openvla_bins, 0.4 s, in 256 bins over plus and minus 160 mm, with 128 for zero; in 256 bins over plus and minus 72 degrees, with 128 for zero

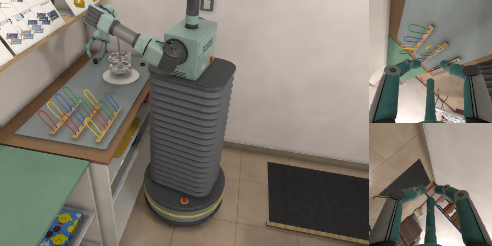R 252 -10 2218, 75 34 56, 56 -78 -28, 22, tips 0 -19 146, 16 10 147, -16 10 147. L -472 -354 1658, -29 95 13, 36 -1 93, 46, tips 0 31 146, 27 -16 147, -27 -16 146. Base. Camera 1781, 5 -80 -60

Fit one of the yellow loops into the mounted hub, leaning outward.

128 128 128 128 128 128 40 128 128 128 128 128 128 128 128 128 111 153 118 135 176 131 45 128 119 127 117 134 125 138 134 126 128 128 128
